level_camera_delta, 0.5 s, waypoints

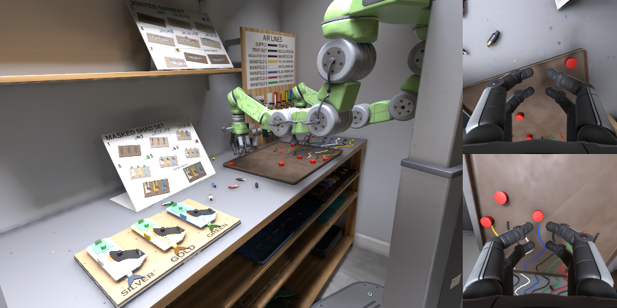R 337 349 1285, -1 100 -1, -85 0 53, 20, tips 18 -18 147, 18 18 147, -18 18 146, -18 -17 146. L 22 348 1151, 0 100 -1, -46 1 89, 20, tips 18 18 146, 18 -18 146, -18 -17 146, -18 18 146. Base. Camera 439, -2 29 96, 100 6 0

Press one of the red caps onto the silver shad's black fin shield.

R497500498500500499501t500499500i500500500m500500500r500500500 L496501498500500499501t500501500i500499500m500500500r500499500 B500501501
